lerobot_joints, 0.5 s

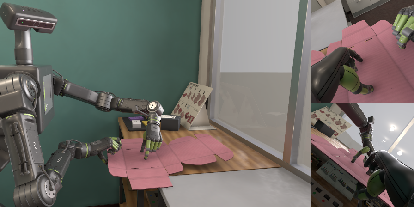R joints 16 33 -78 127 -56 -64 78, 367 -1 21, 68 24 -69, 65 23 72, 28, tips 16 17 107, 16 76 108, 6 44 74, -10 40 67, -21 39 59. L joints 65 16 -68 60 101 -78 -47, 493 10 17, -30 -1 -96, -2 100 0, 49, tips 16 -2 124, 16 -89 126, 6 -44 74, -10 -40 66, -21 -39 59. Torso joints 351. Base. Camera 303 -1100 444, 20 96 -17, 98 -20 2
{"right_j1.pos": 16.3, "right_j2.pos": 32.7, "right_j3.pos": -77.8, "right_j4.pos": 126.6, "right_j5.pos": -56.0, "right_j6.pos": -63.9, "right_j7.pos": 78.4, "right_grip.pos": 29, "right_thumb_x.pos": 16.0, "right_thumb_y.pos": 16.7, "right_thumb_z.pos": 107.3, "right_index_x.pos": 16.1, "right_index_y.pos": 76.1, "right_index_z.pos": 107.6, "right_middle_x.pos": 6.3, "right_middle_y.pos": 43.8, "right_middle_z.pos": 73.9, "right_ring_x.pos": -9.9, "right_ring_y.pos": 40.0, "right_ring_z.pos": 66.6, "right_little_x.pos": -21.3, "right_little_y.pos": 38.8, "right_little_z.pos": 59.2, "left_j1.pos": 65.3, "left_j2.pos": 15.9, "left_j3.pos": -67.6, "left_j4.pos": 60.1, "left_j5.pos": 100.6, "left_j6.pos": -78.0, "left_j7.pos": -47.4, "left_grip.pos": 51, "left_thumb_x.pos": 15.7, "left_thumb_y.pos": -2.2, "left_thumb_z.pos": 124.4, "left_index_x.pos": 16.0, "left_index_y.pos": -89.2, "left_index_z.pos": 125.8, "left_middle_x.pos": 6.3, "left_middle_y.pos": -43.8, "left_middle_z.pos": 73.9, "left_ring_x.pos": -9.8, "left_ring_y.pos": -40.1, "left_ring_z.pos": 66.4, "left_little_x.pos": -21.3, "left_little_y.pos": -38.8, "left_little_z.pos": 59.2, "t1.pos": 351.2, "forward.pos": 0.0, "left.pos": 0.0, "turn_left.pos": 0.0}

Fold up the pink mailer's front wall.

{"right_j1.pos": 21.5, "right_j2.pos": 32.4, "right_j3.pos": -75.3, "right_j4.pos": 130.6, "right_j5.pos": -49.2, "right_j6.pos": -65.4, "right_j7.pos": 73.8, "right_grip.pos": 27, "right_thumb_x.pos": 16.6, "right_thumb_y.pos": 18.0, "right_thumb_z.pos": 106.0, "right_index_x.pos": 15.3, "right_index_y.pos": 76.0, "right_index_z.pos": 108.5, "right_middle_x.pos": 6.3, "right_middle_y.pos": 43.8, "right_middle_z.pos": 73.8, "right_ring_x.pos": -10.0, "right_ring_y.pos": 40.1, "right_ring_z.pos": 66.7, "right_little_x.pos": -20.7, "right_little_y.pos": 38.8, "right_little_z.pos": 59.9, "left_j1.pos": 64.8, "left_j2.pos": 15.7, "left_j3.pos": -68.2, "left_j4.pos": 59.6, "left_j5.pos": 100.0, "left_j6.pos": -77.7, "left_j7.pos": -47.4, "left_grip.pos": 52, "left_thumb_x.pos": 13.7, "left_thumb_y.pos": -3.9, "left_thumb_z.pos": 124.3, "left_index_x.pos": 13.0, "left_index_y.pos": -93.2, "left_index_z.pos": 125.1, "left_middle_x.pos": 6.3, "left_middle_y.pos": -43.8, "left_middle_z.pos": 73.8, "left_ring_x.pos": -9.9, "left_ring_y.pos": -40.2, "left_ring_z.pos": 66.6, "left_little_x.pos": -21.1, "left_little_y.pos": -38.8, "left_little_z.pos": 59.0, "t1.pos": 349.7, "forward.pos": 0.0, "left.pos": 0.1, "turn_left.pos": 0.0}
